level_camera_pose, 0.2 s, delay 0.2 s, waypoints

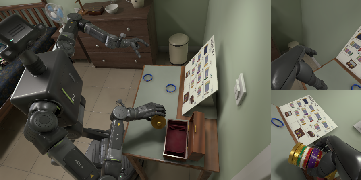R -32 789 470, 45 89 4, 82 -43 38, 61, tips 14 7 125, 22 83 125, 4 84 126, -12 81 122, -27 84 109. L -78 712 928, 61 74 -29, -50 8 -86, 95, tips 15 8 124, 24 -101 126, 6 -102 125, -10 -40 66, -21 -39 60. Camera 915, -14 76 63, 98 18 0
R492697367545589504582457538061t500500500i500500500m500500500r500500500l500500500 L481678482561574471450508414095t500500500i500500500m500500500r500500500l500500500

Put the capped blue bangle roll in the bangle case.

R497695354535592517592463513046t500539492i499478497m500487498r500496499l500499500 L481678482561574471450508414094
